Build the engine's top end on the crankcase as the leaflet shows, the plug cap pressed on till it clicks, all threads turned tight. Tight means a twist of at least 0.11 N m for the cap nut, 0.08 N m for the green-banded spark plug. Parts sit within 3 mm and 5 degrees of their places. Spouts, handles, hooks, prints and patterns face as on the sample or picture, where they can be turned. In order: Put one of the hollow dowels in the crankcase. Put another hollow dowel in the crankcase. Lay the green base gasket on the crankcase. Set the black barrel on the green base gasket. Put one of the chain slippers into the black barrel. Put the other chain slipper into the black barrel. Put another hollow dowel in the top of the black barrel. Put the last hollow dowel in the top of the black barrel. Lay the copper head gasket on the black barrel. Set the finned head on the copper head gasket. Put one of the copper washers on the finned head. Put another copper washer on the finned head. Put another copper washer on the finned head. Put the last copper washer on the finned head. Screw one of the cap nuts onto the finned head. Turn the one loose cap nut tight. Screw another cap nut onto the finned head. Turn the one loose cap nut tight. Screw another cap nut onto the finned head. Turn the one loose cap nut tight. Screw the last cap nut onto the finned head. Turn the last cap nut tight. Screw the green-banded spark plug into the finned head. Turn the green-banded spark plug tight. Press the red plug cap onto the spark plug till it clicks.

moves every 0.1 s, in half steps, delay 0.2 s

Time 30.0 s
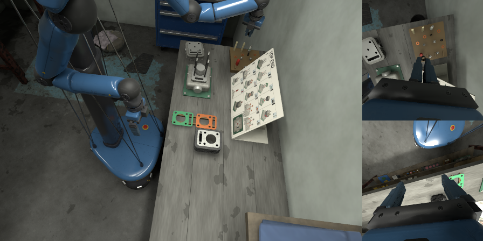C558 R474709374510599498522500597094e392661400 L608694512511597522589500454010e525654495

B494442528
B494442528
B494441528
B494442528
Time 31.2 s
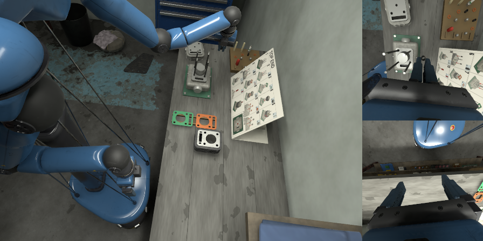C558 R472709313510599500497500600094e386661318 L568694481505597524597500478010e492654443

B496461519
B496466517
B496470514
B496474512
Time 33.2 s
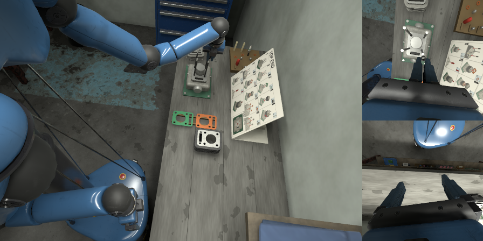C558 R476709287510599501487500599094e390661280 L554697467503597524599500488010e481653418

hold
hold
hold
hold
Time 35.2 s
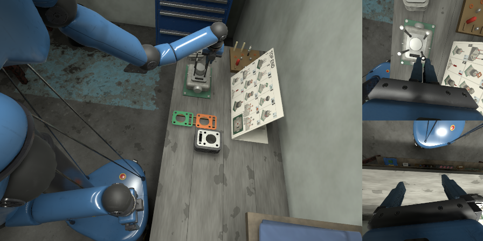C558 R475709287510599501487500599094e390661281 L554703468502597525599501488010e481653418

L500522500
L500546500
L500564500
L500568500
L500570500
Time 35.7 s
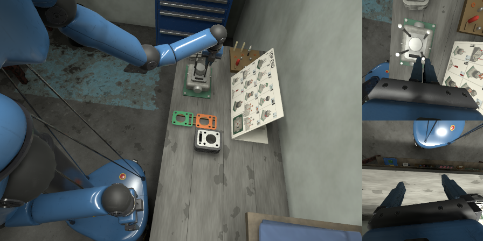C558 R475709287510599501487500599094e390661281 L554708468502597525599501488010e481653418

L500572500498500499500
L500572500498500499500
L500564500
L500550500
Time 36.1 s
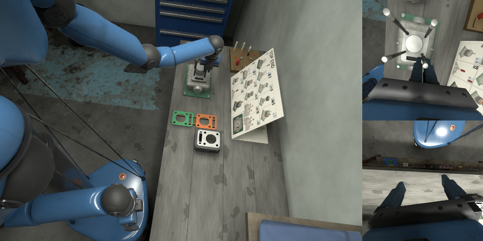C558 R475709287510599502487500599094e390660281 L554721468503596526599500488010e482652418

L500532500
L500522500
L500526500
L502532501
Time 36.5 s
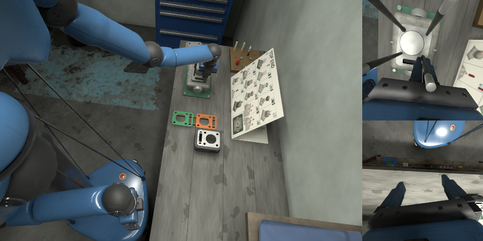C558 R476709288510599501487500599094e391661281 L554731469502597526599500489010e484650419

L502536501
L500526500
L504504502500500500500
hold
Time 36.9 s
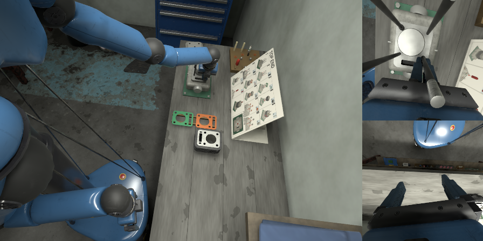C558 R475709287510599502487500599094e390660280 L554735468503596526599500488010e487647421

hold
hold
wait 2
L501502503
L501500503
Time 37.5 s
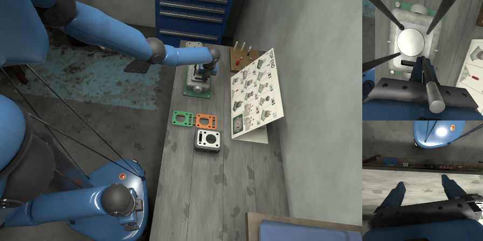C558 R475709287510599501487500599094e390661281 L554735468503597526599500489010e486647421

L501500503500500500510
L502502501500500500504
L502498501
L501486503
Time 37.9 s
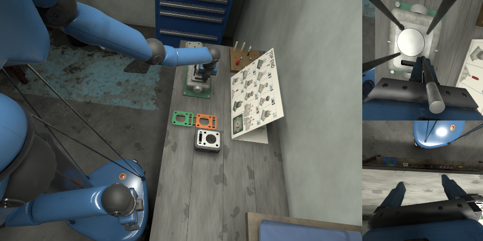C558 R475709287510599501487500599094e390661281 L554735468503597526599500489010e486648421

L501478503
L499486502500502500500
hold
L500498500
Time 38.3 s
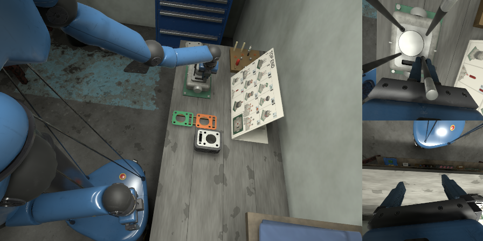C558 R476709288510599501487500599094e390661281 L554732469503597526599500488014e484649420

L500498500500500500494
hold
hold
hold
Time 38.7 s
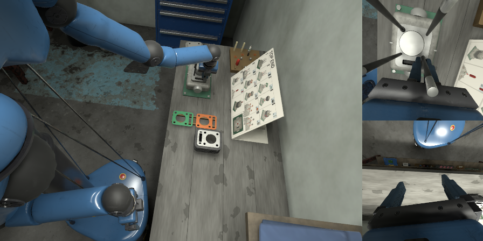C558 R475709287510599501487500599094e390661281 L554732469503597526599500488014e484649420

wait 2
L500502500
L500506500
L500510500
L500516500
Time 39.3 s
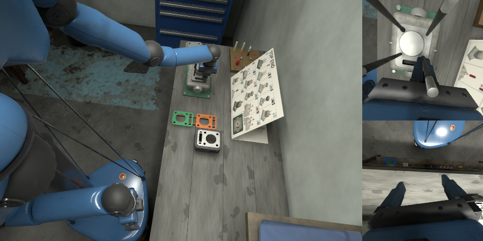C558 R475709287510599501487500599094e390661281 L554732469503597526599500488008e484649420

L500520500
L500526500
L500528500
hold
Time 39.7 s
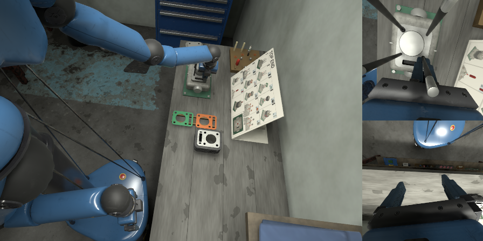C558 R475709287510599502487500599094e390660280 L554732469503596527599500488008e485648420

hold
hold
hold
L500520500
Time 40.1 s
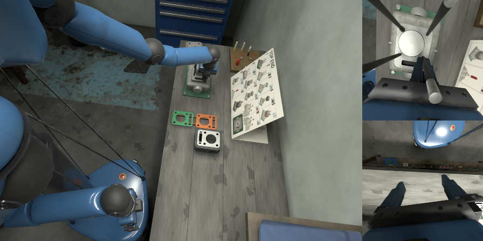C558 R475709287510599502487500599094e390660281 L554733469503596527599500488008e486647421

L500520500
hold
hold
L500512500497500501508
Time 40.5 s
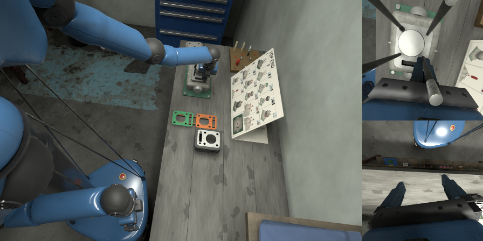C558 R475709287510599502487500599094e390660280 L554734469503596527599500488008e486647421

L500506500
L500504500
hold
hold
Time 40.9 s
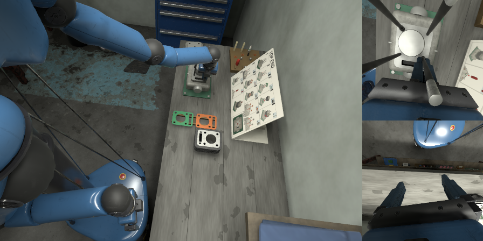C558 R475709287510599501487500599094e390661281 L554734469503596526599500489008e485648420

L500498500
hold
hold
hold
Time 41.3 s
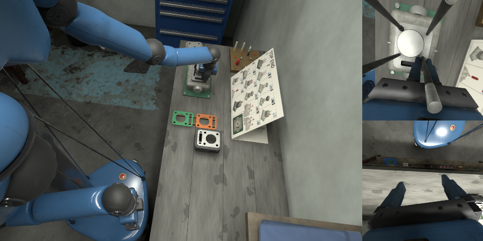C558 R476709288510599501487500599094e391661281 L554734469503597526599500488016e486648421

hold
L495494475499490497540
L489488449499476497540
L478492427499458497540
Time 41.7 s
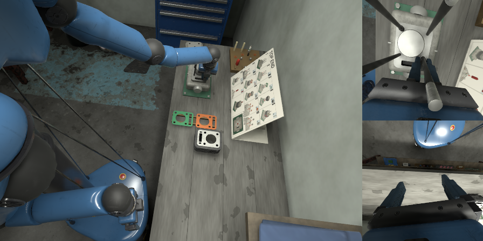C558 R476709288510599501487500599094e390661281 L554734469503597526599500489016e486648421

L472496417498444495540
L469506411498438495540
L469512411497436496540
L468516412497434496540
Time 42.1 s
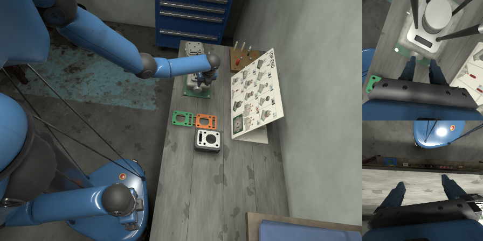C558 R475709287510599501487500599094e390661280 L549732452498597525597496524044e478657411

L467520414498434499528
L466524416497434501500
L466524416496434500500
L467528419496434500500
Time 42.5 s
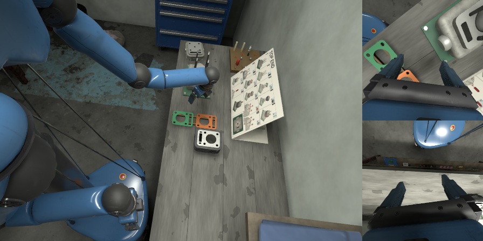C558 R476709288510599501487500599094e390661280 L541736433488597520574495567094e472663403

L470530425495436502500
L478528440495446502500
L484522457496458500500
L491516475496470498500
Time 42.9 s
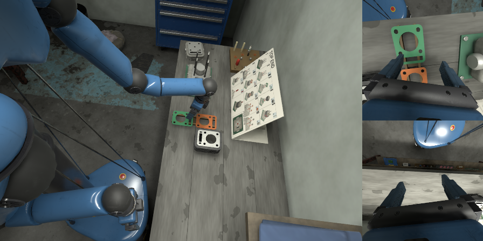C558 R475709287510599501487500599094e390661280 L534742416480598509534498594094e469665398

L494512486498482499500
L496508491498490499500
L498504495498494499500
L499500497500496500500
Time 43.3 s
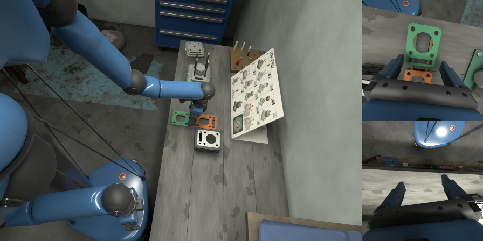C558 R476709288510599501487500599094e390661281 L532746411479598504514499599094e468666397

L500500500
L500500500
hold
L500502500
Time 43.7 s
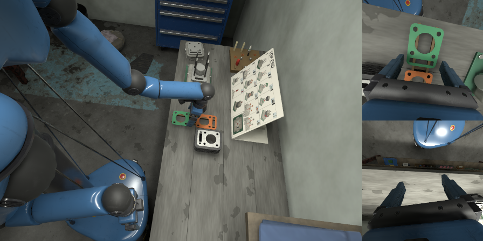C558 R476709287510599501487500599094e390661281 L532746410480598503512500599094e468666397

L500516500
L501528498
L501528498
L502520501
L502510501
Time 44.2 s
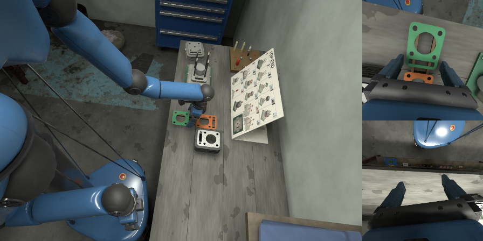C558 R475709287510599501487500599094e390661281 L532750410479598503512500599094e470665397

hold
hold
L498498499500500500489
hold
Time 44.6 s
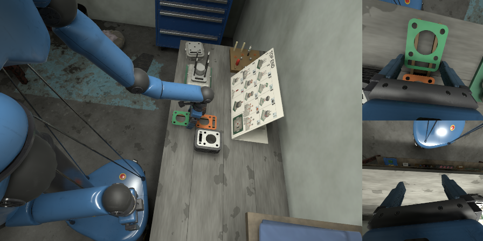C558 R476709287510599501487500599094e390661281 L532753410479598503512500599094e471664398

hold
hold
hold
hold
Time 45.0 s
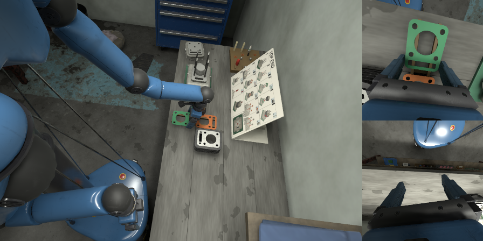C558 R475709287510599501487500599094e390661281 L532752410480598503512500599086e471664398

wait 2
L502476505499506502500
L505450512499514502500
L511430531503532504500
L518418551505550507500
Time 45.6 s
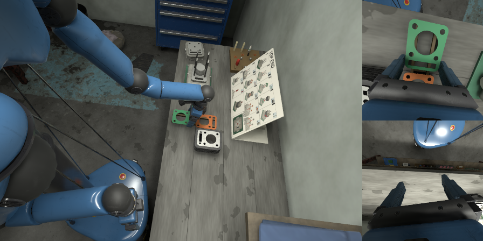C558 R476709287510599501487500599094e390661281 L533749411479598503515500599086e471664398

L523414562508558511500
L525416568510558512500
L527416569510558510500
L528416570510556507500
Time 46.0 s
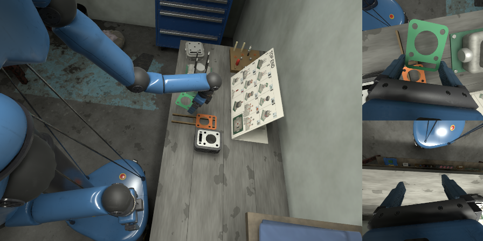C558 R475709287510599501487500599094e390661281 L537731422477596516551498586086e472664399

L527420571511556506500
L532422576509556505500
L536428576504558502500
L541436576500560500500
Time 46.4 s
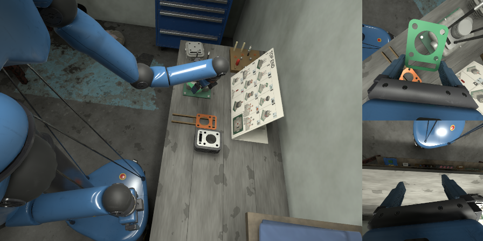C558 R476709287510599501487500599094e390661281 L543713438483593531582496557086e475661402

L544452574493560501500
L545468569486556501500
L535484553484546500500
L522496535486536501500
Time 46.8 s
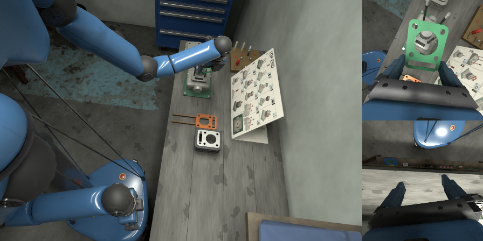C558 R475709287510599501487500599094e390661281 L553701454497595533599498516086e479658408

L515502519490524502500
L510502510493514501500
L504502505495508502500
L501500503497506501500
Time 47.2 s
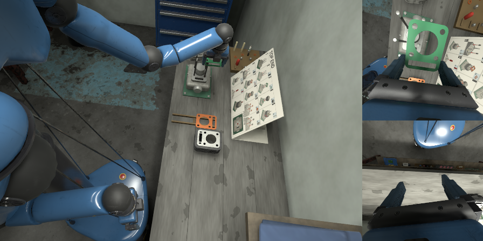C558 R476709288510599501487500599094e390661281 L558700461502597523600500492086e483652416

hold
L500500500
hold
hold
hold
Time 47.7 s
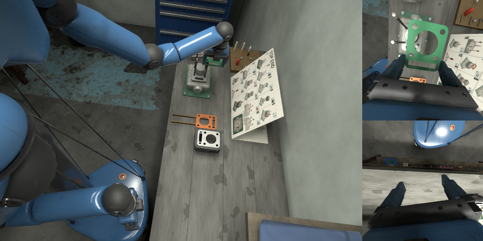C558 R476709288510599501487500599094e390661280 L558700462503598521599500488086e484651417

hold
hold
L499500497
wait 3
L478500511
L456504522
